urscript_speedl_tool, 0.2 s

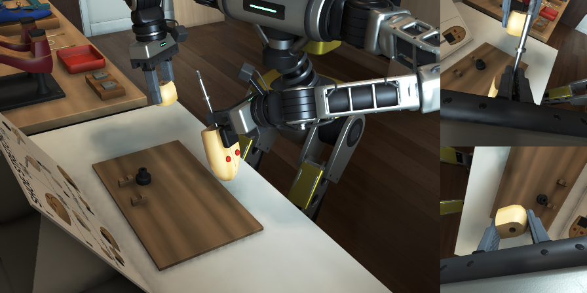R -123 474 984, 14 98 -11, -44 -3 -90, 43. L -15 493 912, -73 41 55, 60 0 80, 7. Base. Camera 1418, 0 53 85, 100 0 0

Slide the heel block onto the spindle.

speedl(in_tool([0.101, 0.029, -0.135, -0.11, 0.25, -1.64]), a=5) # right
rq_move(179) # right
speedl(in_tool([0.000, 0.000, 0.000, 0.00, 0.00, 0.00]), a=5) # left
rq_move(254) # left
set_base([0.000, 0.000, 0.00])
